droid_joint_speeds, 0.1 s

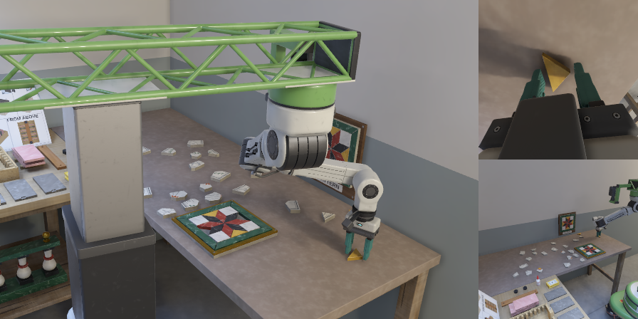R joints -82 65 106 103 -61 -81 -59, 686 149 21, 0 0 -100, 53 -85 0, 47. Torso joints 500. Base. Camera -268 -901 897, 42 82 -40, 90 -44 5

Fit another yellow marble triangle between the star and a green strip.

[0.00, 0.00, 0.00, 0.00, 0.00, 0.00, 0.00, 0.93, 0.000, 0.000, 0.000, 0.00]
